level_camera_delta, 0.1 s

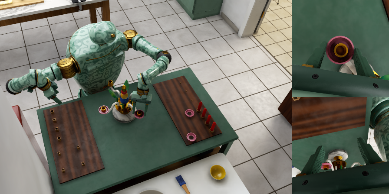R -439 1268 1002, 31 94 14, -40 0 92, 70. L 21 1344 962, -10 87 -48, -99 -2 17, 56. Base. Camera 1509, 3 78 63, 100 -4 0

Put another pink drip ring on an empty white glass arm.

R500500500 L500500499500500500516 B500500500
